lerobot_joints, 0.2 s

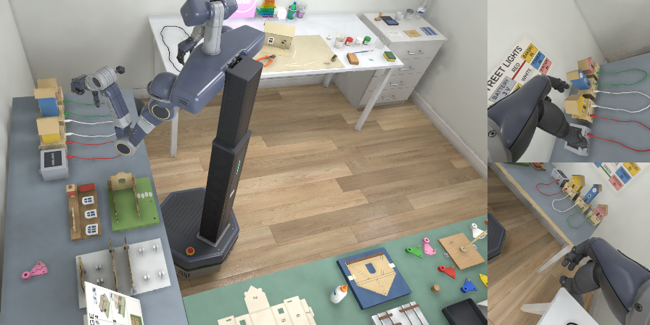R joints 86 71 -87 66 111 -83 -87, 409 -456 937, 1 6 -100, 44 89 6, 17, tips 15 31 124, 24 63 126, 6 63 125, -10 40 66, -21 40 59. L joints 16 35 -3 127 21 -115 -6, 450 221 1111, 18 -4 -98, -97 17 -18, 96, tips 15 12 123, 23 -106 124, 6 -106 125, -10 -40 70, -21 -37 69. Torso joints 638. Base. Camera -506 1072 2147, 19 -65 -74, -88 -45 17
{"right_j1.pos": 86.1, "right_j2.pos": 70.5, "right_j3.pos": -86.9, "right_j4.pos": 66.2, "right_j5.pos": 111.5, "right_j6.pos": -82.5, "right_j7.pos": -87.5, "right_grip.pos": 17, "right_thumb_x.pos": 14.6, "right_thumb_y.pos": 31.0, "right_thumb_z.pos": 124.4, "right_index_x.pos": 23.8, "right_index_y.pos": 62.7, "right_index_z.pos": 125.8, "right_middle_x.pos": 6.4, "right_middle_y.pos": 62.6, "right_middle_z.pos": 125.1, "right_ring_x.pos": -9.6, "right_ring_y.pos": 40.4, "right_ring_z.pos": 65.8, "right_little_x.pos": -20.9, "right_little_y.pos": 39.5, "right_little_z.pos": 58.9, "left_j1.pos": 15.9, "left_j2.pos": 35.2, "left_j3.pos": -2.5, "left_j4.pos": 126.9, "left_j5.pos": 20.8, "left_j6.pos": -115.3, "left_j7.pos": -6.3, "left_grip.pos": 100, "left_thumb_x.pos": 15.1, "left_thumb_y.pos": 12.2, "left_thumb_z.pos": 123.0, "left_index_x.pos": 23.2, "left_index_y.pos": -105.5, "left_index_z.pos": 124.3, "left_middle_x.pos": 5.9, "left_middle_y.pos": -106.2, "left_middle_z.pos": 125.3, "left_ring_x.pos": -10.5, "left_ring_y.pos": -39.8, "left_ring_z.pos": 69.7, "left_little_x.pos": -21.2, "left_little_y.pos": -37.4, "left_little_z.pos": 68.8, "t1.pos": 638.4, "forward.pos": 0.0, "left.pos": 0.0, "turn_left.pos": 0.0}

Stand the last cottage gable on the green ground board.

{"right_j1.pos": 86.1, "right_j2.pos": 70.5, "right_j3.pos": -86.9, "right_j4.pos": 66.2, "right_j5.pos": 111.5, "right_j6.pos": -82.5, "right_j7.pos": -87.4, "right_grip.pos": 18, "right_thumb_x.pos": 14.5, "right_thumb_y.pos": 30.7, "right_thumb_z.pos": 124.5, "right_index_x.pos": 23.8, "right_index_y.pos": 63.1, "right_index_z.pos": 125.8, "right_middle_x.pos": 6.3, "right_middle_y.pos": 62.6, "right_middle_z.pos": 125.1, "right_ring_x.pos": -9.6, "right_ring_y.pos": 40.5, "right_ring_z.pos": 65.4, "right_little_x.pos": -21.5, "right_little_y.pos": 39.6, "right_little_z.pos": 58.4, "left_j1.pos": 15.9, "left_j2.pos": 35.3, "left_j3.pos": -2.5, "left_j4.pos": 126.9, "left_j5.pos": 20.9, "left_j6.pos": -115.3, "left_j7.pos": -6.3, "left_grip.pos": 100, "left_thumb_x.pos": 15.0, "left_thumb_y.pos": 12.0, "left_thumb_z.pos": 123.1, "left_index_x.pos": 23.1, "left_index_y.pos": -105.7, "left_index_z.pos": 124.2, "left_middle_x.pos": 6.0, "left_middle_y.pos": -106.2, "left_middle_z.pos": 125.3, "left_ring_x.pos": -10.5, "left_ring_y.pos": -40.8, "left_ring_z.pos": 66.7, "left_little_x.pos": -21.2, "left_little_y.pos": -38.4, "left_little_z.pos": 62.8, "t1.pos": 638.4, "forward.pos": 0.0, "left.pos": -0.1, "turn_left.pos": 0.0}
